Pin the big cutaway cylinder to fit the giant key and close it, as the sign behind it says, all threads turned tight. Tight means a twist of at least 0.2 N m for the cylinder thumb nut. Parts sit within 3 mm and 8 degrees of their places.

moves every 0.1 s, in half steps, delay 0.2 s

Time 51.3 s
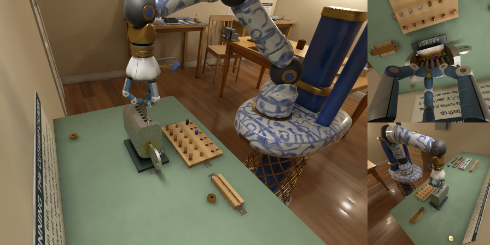C535 R474583388500600500472500404006t500489631i510506631m490505632e538507439

hold
hold
hold
R500500502
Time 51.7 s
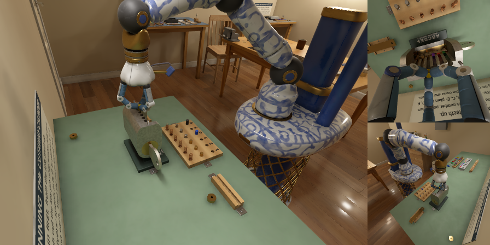C535 R472586386500600500472500404006t500489631i510506631m490505632e535511437

R498502502500498500500
Ri492494494m509495493
R498506500
R500508500
R500510500
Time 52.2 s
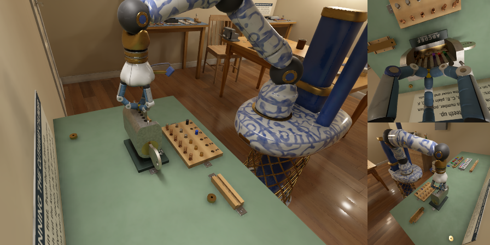C535 R472586387500600500473500404006t500489631i510506631m490505631e534511437

R500508500t500505497i494495495m507497495
R500506500t500502499i498498499m502499499
R500504500t500499500i500501500m499500500
R502504500t500498500i501501500m499500500
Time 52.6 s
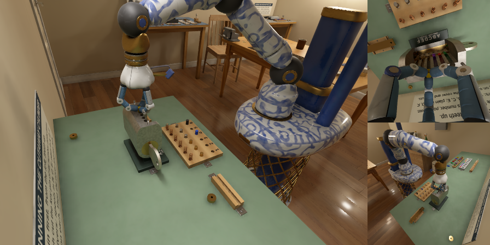C535 R472588387500600500473500404006t500489631i510505631m490506631e534512437

Rt500498500i502501500m499501500
R500502500t500498500m498501500
Rt500497500i503501500m497502500
R500500500i502501500
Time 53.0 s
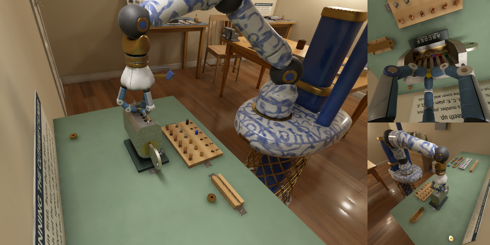C535 R472589387500600500473500404010t500487632i511507632m489506632e534512437

Rt500498500i502501500
Rm499501500
Rt500499501i501501501
hold
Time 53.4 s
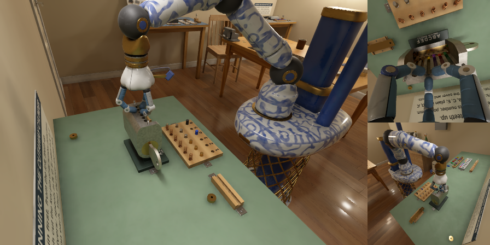C535 R472589387500600500473500404016t500484632i514508632m486508632e534512437

hold
hold
hold
R502484502
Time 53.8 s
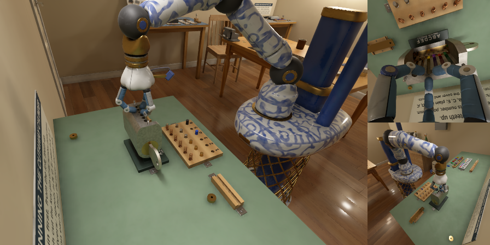C535 R472589387500600500473500404018t500483633i515508633m485509632e534512437

R507470505
R526474515
R546490525
R569508544
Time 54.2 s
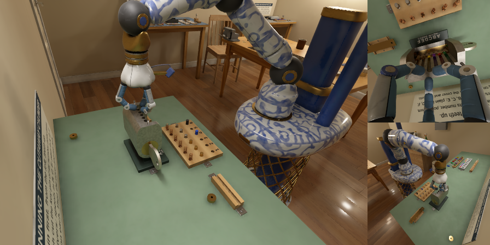C535 R472586387500600500473500404018t500483633i515508633m485509632e535510438

R583524557
R581540567e558460546
R571554575
R562562577
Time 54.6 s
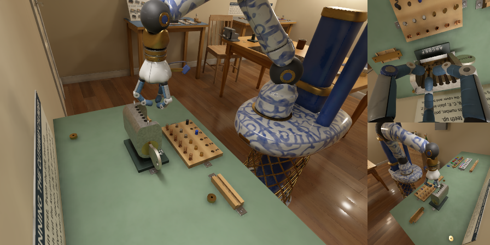C535 R485587395499600500473500404018t500483633i515508633m485509632e546501445

R561564575
R560566577
R556564576500500498500
R548560565
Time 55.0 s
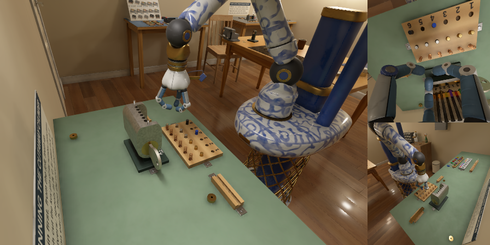C535 R499600411499600500473500404018t500483633i515508633m485509632e556495452

R541558553
R524558531
R511556514
R504550503e464524509
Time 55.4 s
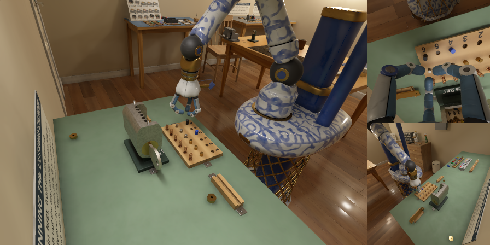C535 R510613425500600500473500404018t500483633i515508633m485509632e560494457

R500534500e472518507
R500518500e485510501
Re496502497
hold
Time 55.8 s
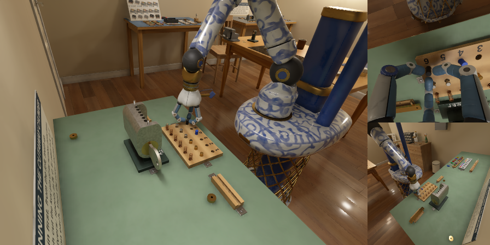C535 R511623427500600500473500404018t500483633i515508633m485509632e554498459

hold
Rt500503500i497499500m502499501
Rt500505500i496497500m504498501
Rt500505500i496497500
Rt500505500i495497500m505497500
